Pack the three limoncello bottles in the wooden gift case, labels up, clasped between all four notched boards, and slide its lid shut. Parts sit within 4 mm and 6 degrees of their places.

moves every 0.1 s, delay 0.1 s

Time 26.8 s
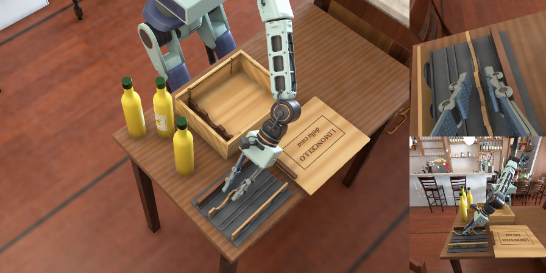C558 R521809398452575455431500572025e541709503

hold
hold
hold
R500500500500500500475
hold
hold
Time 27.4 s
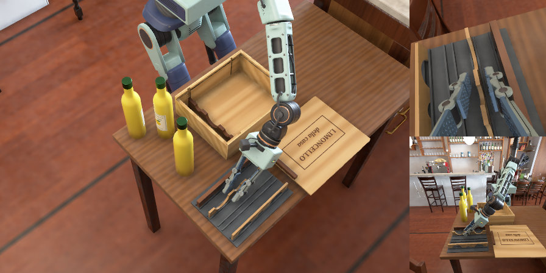C558 R521810398453575454431500572024e542710503

hold
hold
hold
R500499501
R500493500
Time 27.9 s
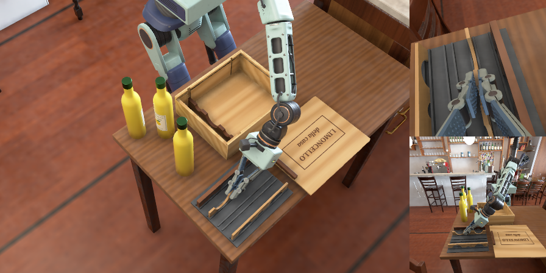C558 R521810398452575454431500572005e542710503

R500486500
R500476500
R500468501
R501461503500502500500
R501462508500505500500
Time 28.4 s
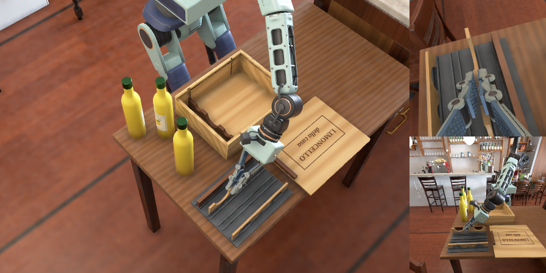C558 R521800398453575454431500572005e540703505

R503465516500509500500
R504471524501513500500
R506479532501517501500
R507487537501519501500
R508492540500519501500e515498513
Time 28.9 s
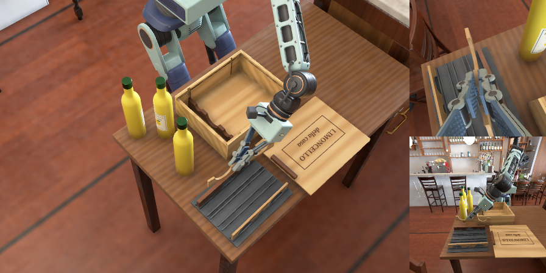C558 R523783409445576464446501584005e542693511

R507494541500519500500e514498512
R507495541501520500500
R507495541501520501500
R507496540501519501500
R507495540501519500500
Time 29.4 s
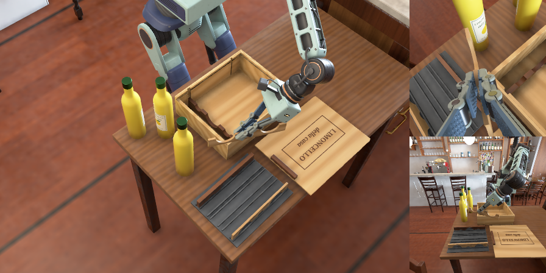C558 R527779431436575486479501598005e548691518

R508495541501520500500
R507495541501520500500
R507495540500519501500
R508495541500519501500
R508495541501519500500
